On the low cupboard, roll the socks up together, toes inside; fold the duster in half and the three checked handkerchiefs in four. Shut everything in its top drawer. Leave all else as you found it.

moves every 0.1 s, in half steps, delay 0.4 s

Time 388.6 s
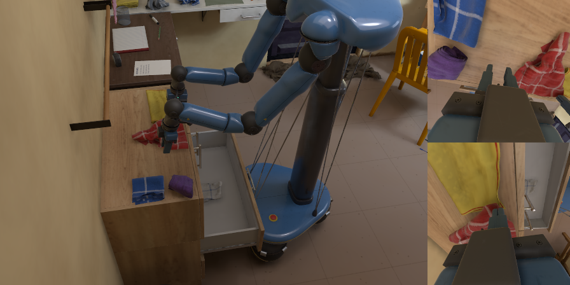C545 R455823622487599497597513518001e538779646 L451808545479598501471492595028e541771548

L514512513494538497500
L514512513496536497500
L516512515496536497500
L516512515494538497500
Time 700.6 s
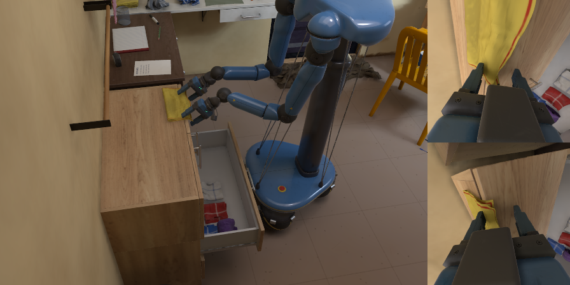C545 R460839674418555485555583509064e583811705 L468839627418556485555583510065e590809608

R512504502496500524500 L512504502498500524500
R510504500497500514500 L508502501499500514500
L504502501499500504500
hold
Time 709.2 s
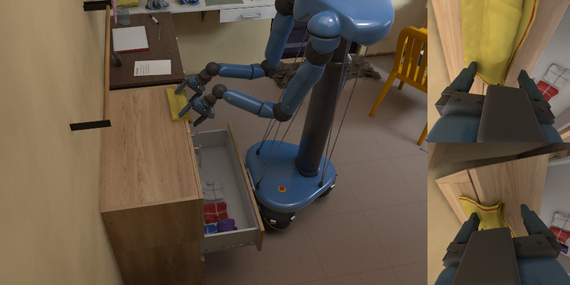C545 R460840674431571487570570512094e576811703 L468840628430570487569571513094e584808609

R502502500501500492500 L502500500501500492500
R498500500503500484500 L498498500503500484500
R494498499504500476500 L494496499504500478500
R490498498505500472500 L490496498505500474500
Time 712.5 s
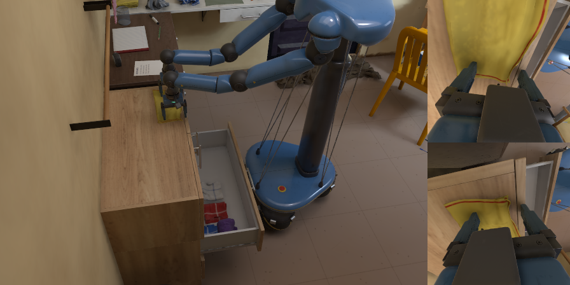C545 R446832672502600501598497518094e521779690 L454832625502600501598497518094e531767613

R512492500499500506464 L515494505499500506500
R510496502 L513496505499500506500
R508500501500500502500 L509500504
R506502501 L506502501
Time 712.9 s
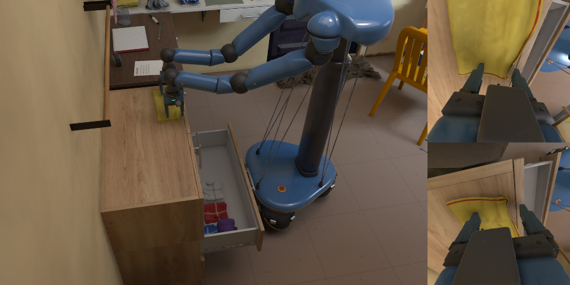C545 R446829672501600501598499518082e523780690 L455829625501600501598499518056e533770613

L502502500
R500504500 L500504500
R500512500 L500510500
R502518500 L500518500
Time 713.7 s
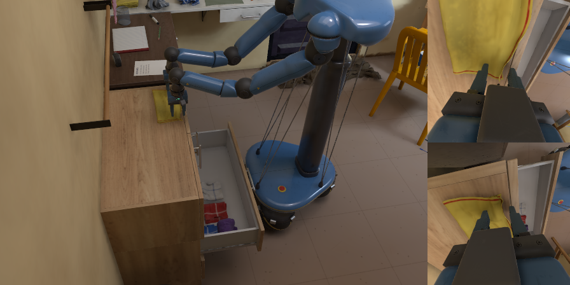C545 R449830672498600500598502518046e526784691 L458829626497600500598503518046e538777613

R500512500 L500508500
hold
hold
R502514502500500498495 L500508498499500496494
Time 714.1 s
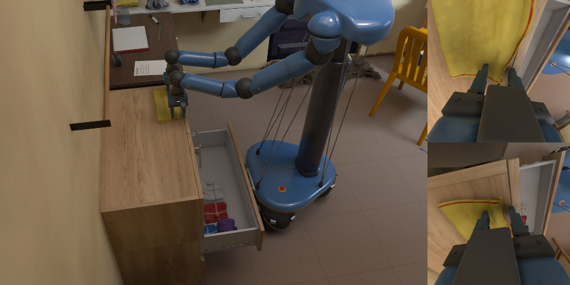C545 R449833672498600500598502518046e527785691 L458833626497600500598503518046e538777613

R502514502500500498489 L502510498499500496488
R500516502 L498510498
R496516501500500498482 L496510497500500498482
R494516499 L494512497
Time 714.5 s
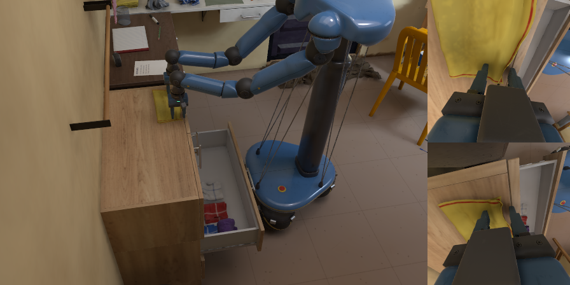C545 R449833672497600500598503518045e527785691 L458833626496600500598504518046e538777613

R494516499500500498489 L494512497500500498493
R494516499 L492512497
R496516501500500498493 L494512499500500500494
R494516501 L492512499
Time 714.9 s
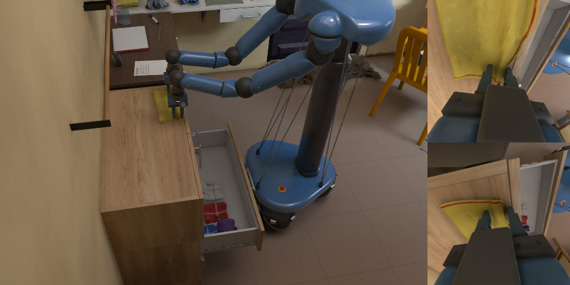C545 R449833672497600500598503518040e527785691 L458833626497600499598503518029e538776613

R494516501500500498492 L492512497500500500492
R492516499500500500493 L492512497500500500492
R492516499500500500500 L492512497500500500500
R490516500500500502500 L491512496499500504500
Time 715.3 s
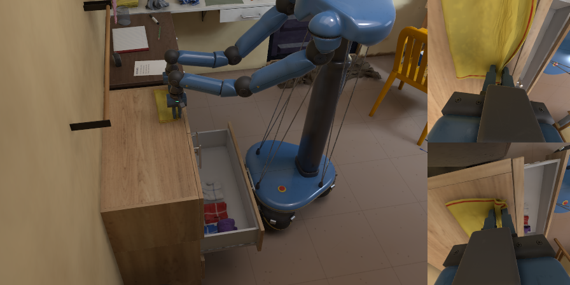C545 R447833671495600499598505518015e526784691 L456833626496600499598504518015e537775613

R488516500499500504500 L489512496
R490516500 L491512496498500502500
hold
R496514501500500500495 L496510499
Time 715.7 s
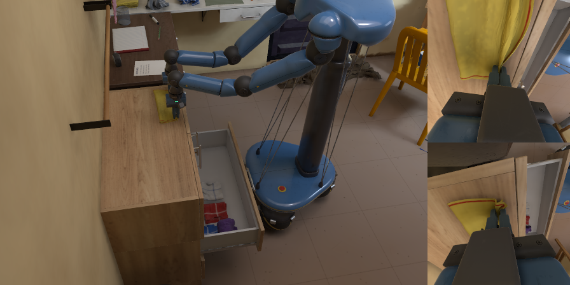C545 R446833671494600499598506518009e525783691 L455833626495600499598505518006e536774613

R498514500500500500495
hold
hold
R498512502 L498508498
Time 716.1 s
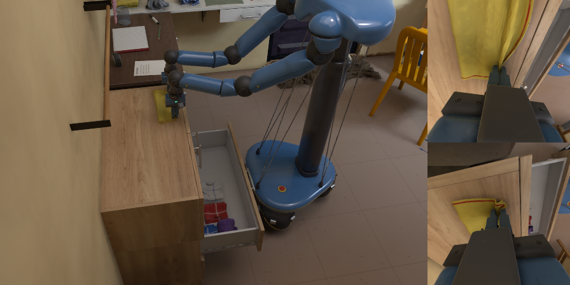C545 R444833671492600498598508518009e525783691 L454833625492600498598508518006e536774613

R498512502 L498506498
R498504502 L498500500
R500496502 L500490500500498500500
R502488502500500502490 L502484498
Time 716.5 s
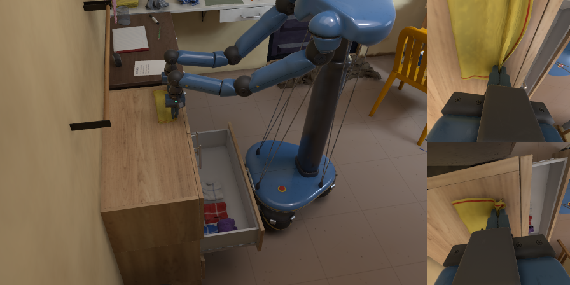C545 R444833671492600498598509518006e526784691 L453833625492600498598508518006e536774613

R504480501 L504480499500500502500
R504476501 L504478499
R504478501 L504480501500500502500
R502488500 L502488500
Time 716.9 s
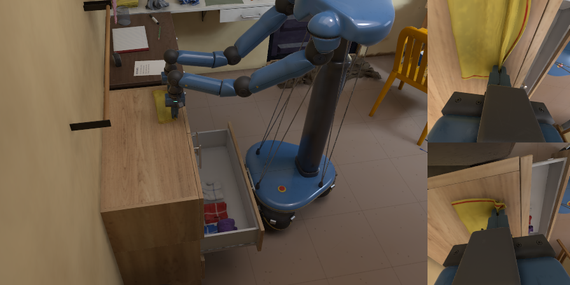C545 R444832671492600498598508518004e526784691 L453832625492600498598508518006e537775613

hold
hold
hold
hold
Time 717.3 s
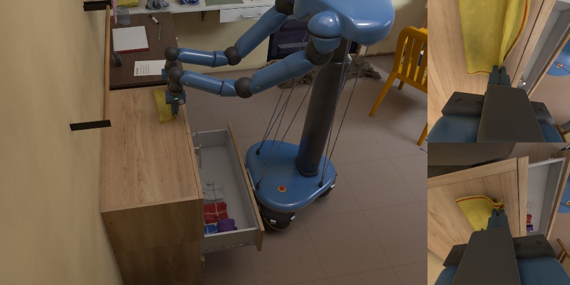C545 R445828671491600498598509518004e526784691 L454827625491600498598509518005e538776613

hold
hold
L500498498
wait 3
R508490503501500506500 L506492501499500504500
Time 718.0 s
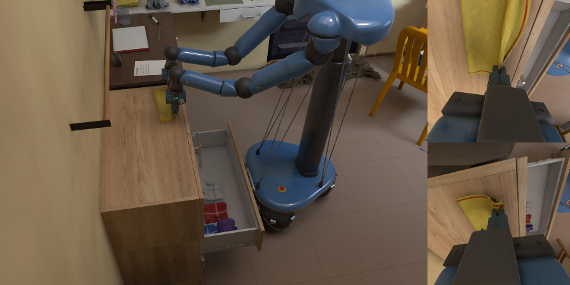C545 R445827671491600498598509518004e526784691 L454827625491600498598509518005e538776613

R515482505500500510500 L514484503499500508500
R519478506498500510500 L520482504498500510500
R521478506498500510500 L520482502498500510500
R521482506498500510500 L522482502498500510500
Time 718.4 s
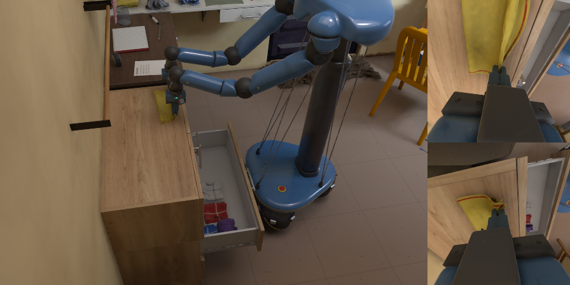C545 R445828671491600498598509518004e526784691 L454827625491600498598509518005e538776613

R522484504500500510500 L524484502498500510500
R524484504501500508500 L524484502498500510500
R527482507498500510500 L524484502498500510500
R529482507498500512500 L528484503498500510500
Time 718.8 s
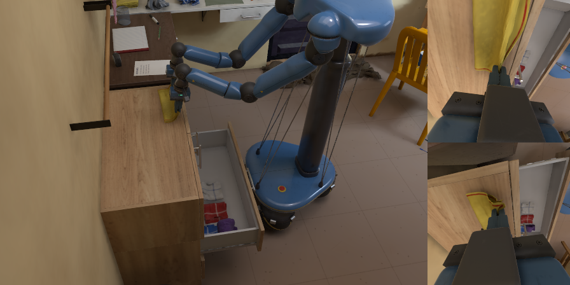C545 R449823672483599497597517518004e532790693 L457823626484599497597516518005e543783613

R529484505498500510500 L532484504496500509500
R532484504500500510500 L534482502496500509500
R534484504500500512500 L534484502498500512500
R536484505498500512500 L534486502498500512500
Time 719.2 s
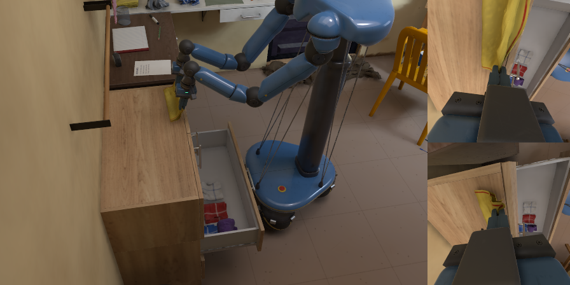C545 R454819673476597496595524518004e539795694 L462820627476597496595524518005e550789613

R538486505498500510500 L536486503498500510500
R536492505498500510500 L538490503498500510500
R534496504498500512500 L536494503496500511500
R536498503498500512500 L536498501496500509500
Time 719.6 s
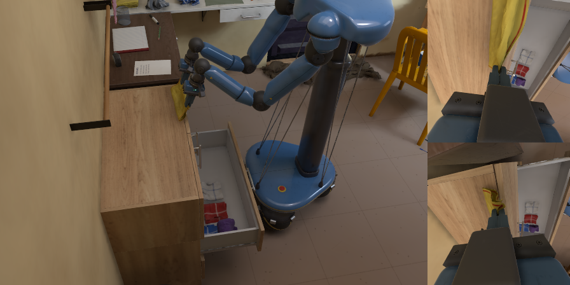C545 R461816674468594494593533518004e547800695 L470816628468595495593533517005e558795613

R538500503498502510500 L538500501498500510500
R538502503500502510500 L538502501498500510500
R538504503500500510500 L538504501498500510500
R536504501498500510500 L536506501498500510500
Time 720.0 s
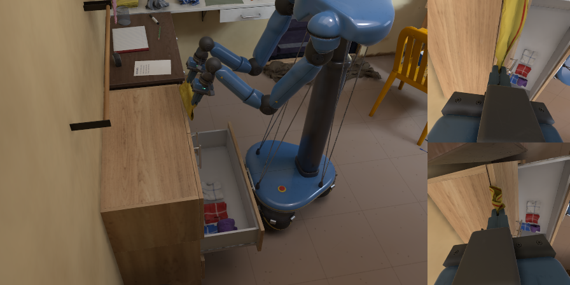C545 R469814675460591492590541517004e556805697 L478814628460591493590541516005e567801613

R536506501498500510500 L537506499496498509500
R534508502498500510500 L535506500498500510500
R530510502498500510500 L533508500499500508500
R529514499498500510500 L529514497499500508500
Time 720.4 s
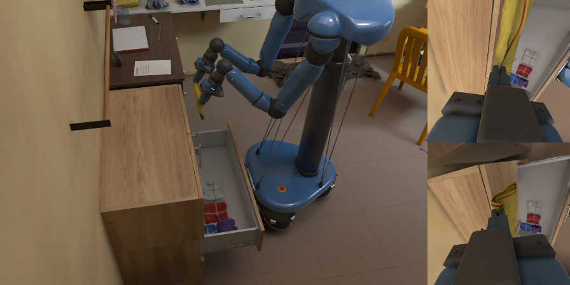C545 R479814675452587492586549516004e567809700 L487814629452587492586549516005e578805612

R529520499499500508500 L527520497499500508500
R527528499499500508500 L527528497497500508500
R527534497501500508500 L527534497497500508500
R523540496500500510500 L525538497499500508500
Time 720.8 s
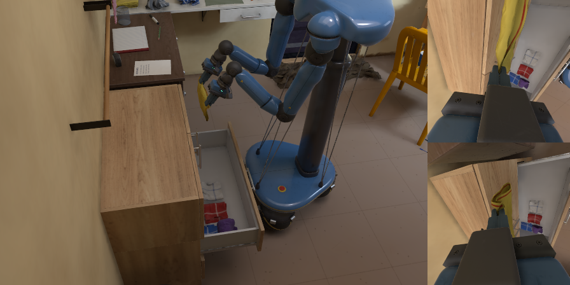C545 R486816675446584490582555515004e579811703 L495816629446584491582555515005e588809609

R519544497498500510500 L521542496499500508500
R514544499499500508500 L515546497499500508500
R508544499499500508500 L509544498499500508500
R502546498499500508500 L503544496499500508500
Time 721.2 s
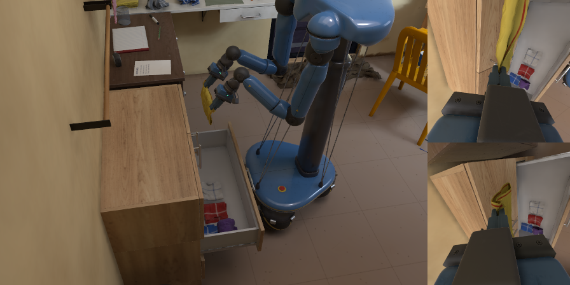C545 R492822674441580489579560515004e591812708 L501822628441580489579560514005e599811605

R500546498499500506500 L501546496499498506500
R500546498499502506500 L500546498499498506500
R500548500499502506500 L500548498499500506500
R500552500499500506500 L500550498499500506500
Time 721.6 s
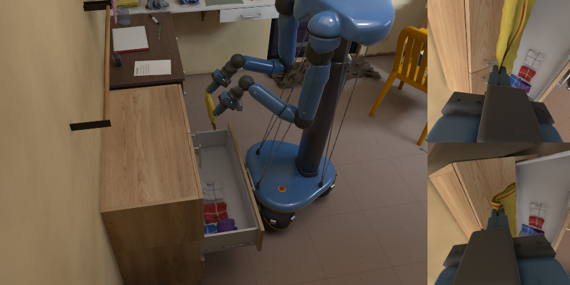C545 R495832674436576488575565514004e601811712 L504831628436576489575565513005e608812601

R500548500499500506500 L500548498499500504500
R500530500 L500530500
R500512500 L500512500
hold
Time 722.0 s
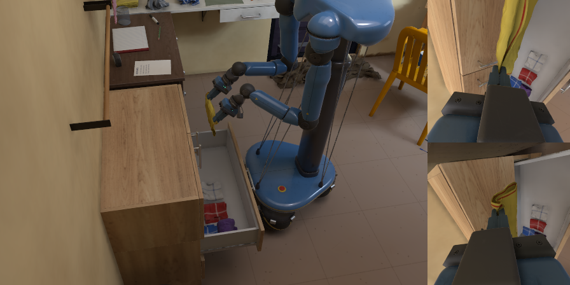C545 R495842674433573488572568513004e605810715 L504842627433573488572568513005e613811599

hold
hold
R500504502 L500504498
R500514502e500514500 L500514498e500514500
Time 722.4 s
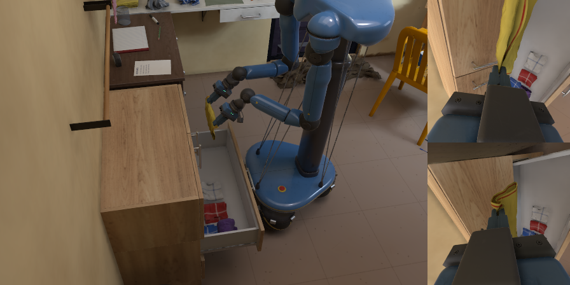C545 R495847673431572488571570513004e607809716 L504847627432572488571569513005e615811598

R500526500e500528500 L500526500e500528500
R500536500e500538500 L500536500e500538500
R500544502e502540500 L498544500e500540500
R500550502e502540500 L500550500e500540500
R500546500e502540500 L500544498e502540498
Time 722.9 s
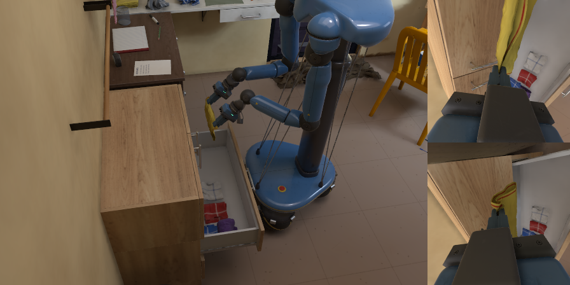C545 R495848673431572487571570513004e607810716 L504848627432572488571569513005e615812598

R500542500e500540500 L500542498e502540498
R500538500e500540500 L500538500e500540500
R500538502e500540500 L500538500e500540500
R500538502e500540500 L500538500e500540500
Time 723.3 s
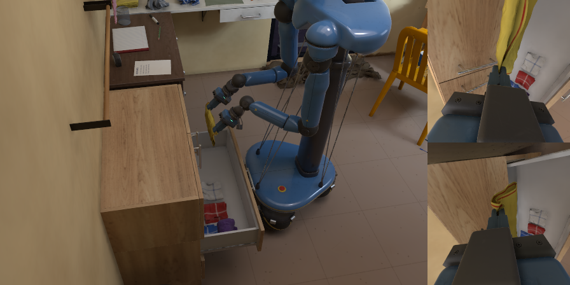C545 R495860674432572488571570513004e607819716 L504859627432572488571569513005e615821598

R500538500e500540500 L500538498e502540500
R500538500e500540500 L500538498e502540498
R500538502e500540500 L500540498e500540500
R500540502e502540500 L500540500e500540500
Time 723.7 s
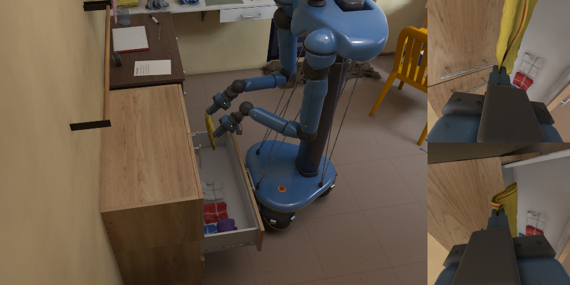C545 R495869673432572488571570513004e607828716 L503868627432572488571569513005e615830598

R500538500e500540500 L500538500e500540500
R500540500e500540500 L500538500e502540498
R500538502e502540500 L500538498e502540498
R500538502e502540500 L500540498e502540498
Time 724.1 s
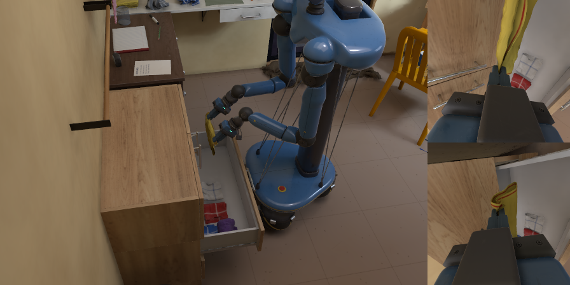C545 R495877673432572487571570513004e607837716 L503877627432572488571569513005e615839598

R500538500e502540500 L500540500e500540500
R500536500e500540500 L502536500e500540500
R500526502e500540500 L500524500e500540500
R500514502e500526500 L500514498e500526500
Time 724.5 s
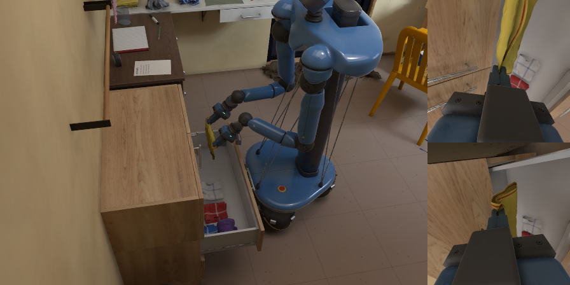C545 R495885673432572487571570513004e607846716 L503885627432572488571569513005e615848598

L500504498
R500500500
hold
hold
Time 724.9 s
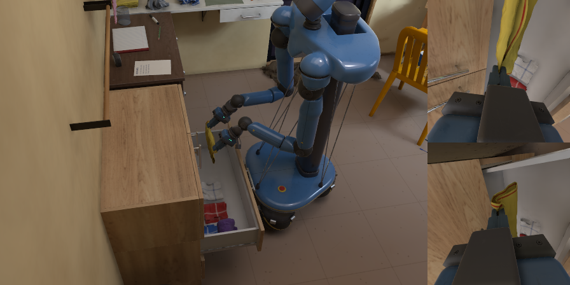C545 R495893673431572487571570513004e607855716 L504893627432572488571569513005e615857598

R486522499501500504500 L486522497497500504500
R472544497501500506500 L472544495497500506500
R466550496499500506500 L467550494499500506500
R466546496499500506500 L467548494499500506500
R468544496499500506500 L467544494499500506500
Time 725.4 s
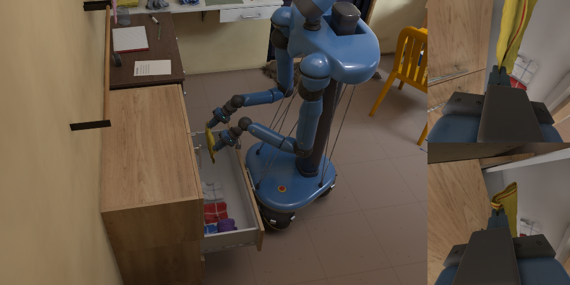C545 R495893673432572487571570513004e607856716 L504893627432572488571569513005e614858598

R468540496499500506500 L467540494499500506500
R466538496 L467538494
R464534495 L465534493500500502500
R462532497 L463532493
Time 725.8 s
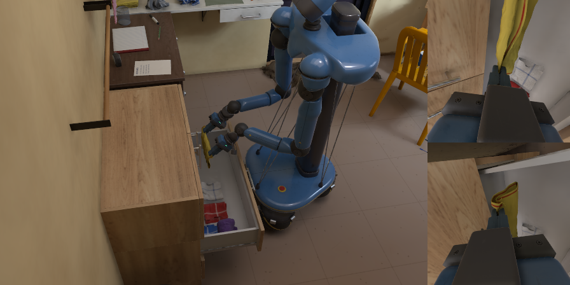C545 R489901672429569487568572513004e603857713 L498901626429569487568572512005e611858600

R462528497 L462530495
R464526497 L462528495
R466526498 L464526495
R470526498 L470526496
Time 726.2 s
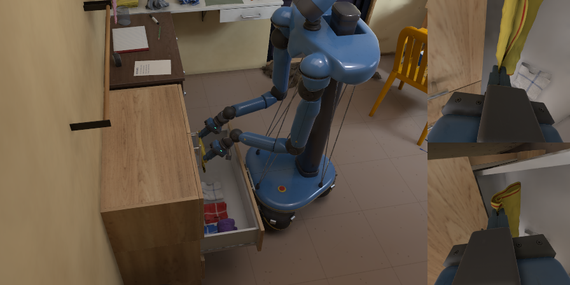C545 R482910671427567487566574513004e596858710 L490910625427567487566574512005e605858602

R476526500 L476526498
R482526501 L482526499
R486524501500500498500 L488528500498498498500
R489524502 L490528500499498496500
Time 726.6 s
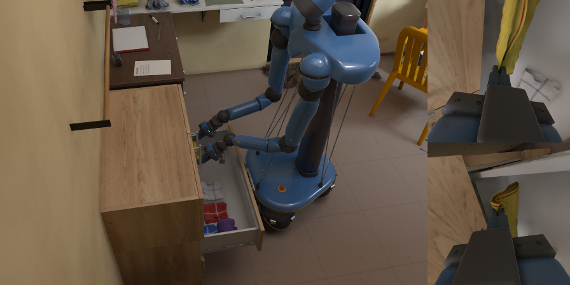C545 R473917670427567487566574513004e588858706 L481917624427567487566574512005e596857605

R491524504501500496500 L492526501501500496500
R493526505 L494524501501500496500
R495524503501500496500 L494524501501500496500
R498524502501502496500 L496524499501500496500
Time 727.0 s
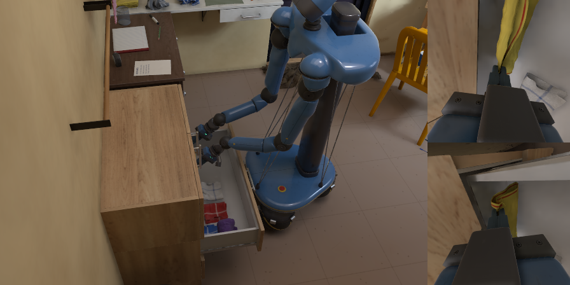C545 R468923670427567487566574513004e582858704 L477923624427567486566574512005e590856607

R500524502501502494500 L500524500501500494500
R506524503501500492500 L508524501501500492500
R511522504502500490500 L514524503502500490500
R519524506502500490500 L518524503502500490500
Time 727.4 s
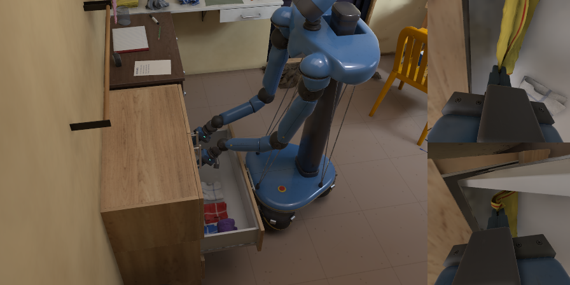C545 R466929671429569487568572513004e578857703 L475929625429569487568572512005e585854609

R525524507504500491500 L524524502502500490500
R529524507504500491500 L528524503502500490500
R529522507502500490500 L530524504500500490500
R529522507502500490500 L530524504500498488500
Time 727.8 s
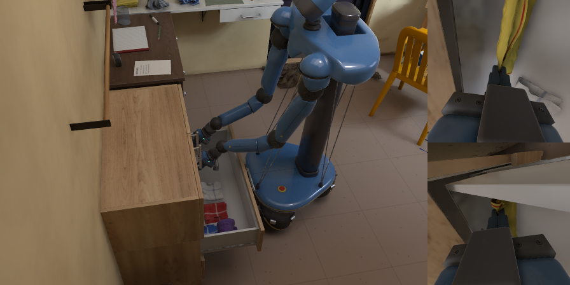C545 R467934671433573488572568513004e575857702 L476934625433573488572568513005e582854610

R527520507502500490500 L530522504502498488500
R528518505502500490500 L528520503502500490500
R526518505502502490500 L528518503502500490500
R524518504504502491500 L526518503502500490500
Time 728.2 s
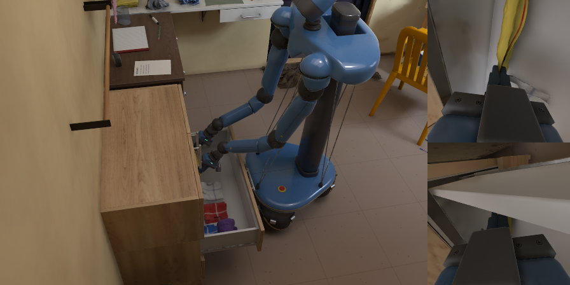C545 R472939672438578489576563515004e576857703 L481938626438577489576563514005e583854610

R523516506504500491500 L526518503500500490500
R525516507502500490500 L526518503500500490500
R525514507502500490500 L526516505502500490500
R525514507502500488500 L526514503502500488500
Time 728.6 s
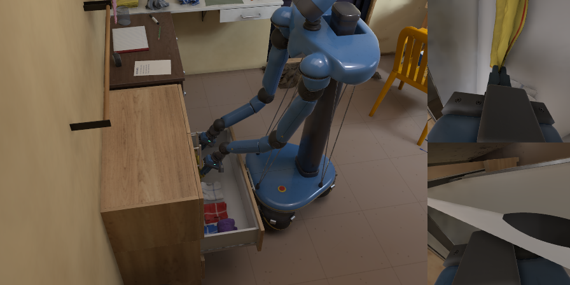C545 R479944674445583490581556515004e578857703 L487943627445583490581556515005e584854610

R524512504502500490500 L524512502502500490500
R514508503 L514508501501500494500
hold
hold
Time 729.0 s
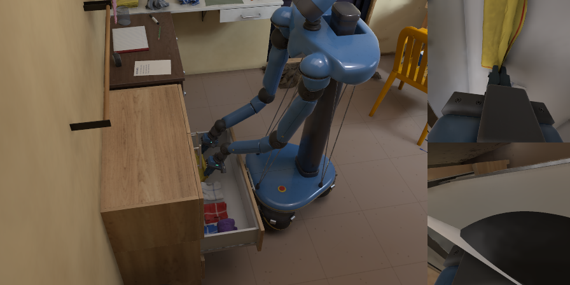C545 R484947675451587491585550516004e579857703 L492947628451587491585550515005e585854610

hold
R508504501501500496500 L508506499500498498500
R516512503501500494500 L516512501501498494500
R516514503503500492500 L518514501499500492500
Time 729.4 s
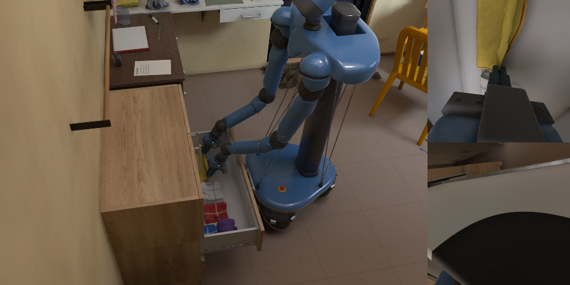C545 R487949675455589492587546516004e579857703 L496949629455589492588546516005e586854610

R514512503503500492512 L514514503499500492511
R508506501501500492500 L510508502501500494500
R506502503501500494526 L506502501501500494525
R506496501501500494500 L506496499501500492500
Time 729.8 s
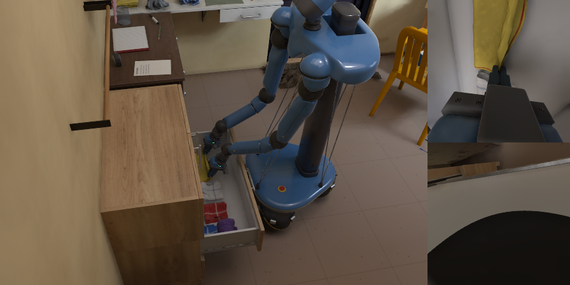C545 R489951675457590492589543516004e579857703 L498951629457590492589543516005e586854610

R508494501501500492527 L508492501501500492520
R512492502502500488500 L512494502502500490500
R514492503503500486517 L514494503503500486516
R516494503503500484500 L516494503503498484500
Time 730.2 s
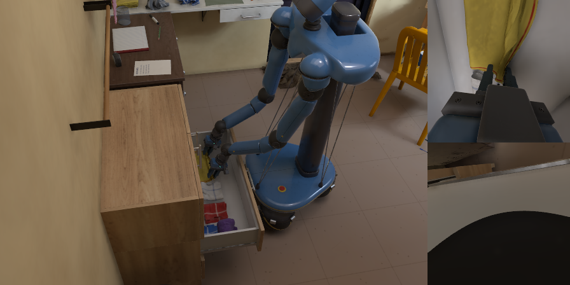C545 R491952676462592493591539517026e578857703 L500952629462592493591538517030e584854610

R516494503503502484500 L516494503503500484500
R512492500503502486500 L511492504503500486500
R506488499502500490500 L506488503502500490500
R502484500501498492500 L504484501501500492500
